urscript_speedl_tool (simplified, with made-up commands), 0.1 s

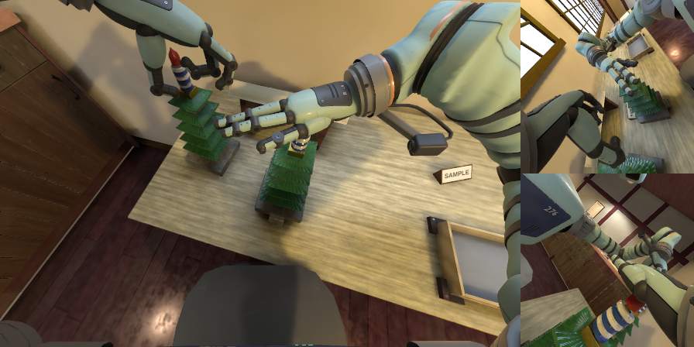R 22 210 150, -47 88 -7, -87 -47 -12, 24, tips 47 87 63, 23 121 81, 3 126 89. L -81 157 202, 0 100 1, -97 0 -24, 30, tips 12 -10 91, 13 -69 91, 5 -37 62. Base. Head 0 46. Camera 452, 0 89 46, 100 0 0

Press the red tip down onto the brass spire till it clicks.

right: speedl(in_tool([0.001, -0.004, 0.022, 0.00, 0.00, 0.00]), a=5)
right: rq_move(180)
right: set_thumb([0.000, 0.000, 0.000])
right: set_index([0.000, 0.000, 0.000])
right: set_middle([0.000, 0.040, -0.030])
left: speedl(in_tool([0.000, 0.000, 0.000, 0.00, 0.00, 0.00]), a=5)
left: rq_move(160)
left: set_thumb([0.000, 0.000, 0.000])
left: set_index([0.000, 0.000, 0.000])
left: set_middle([0.000, 0.000, 0.000])
set_base([0.000, 0.000, 0.00])
set_head([0.00, 0.00])
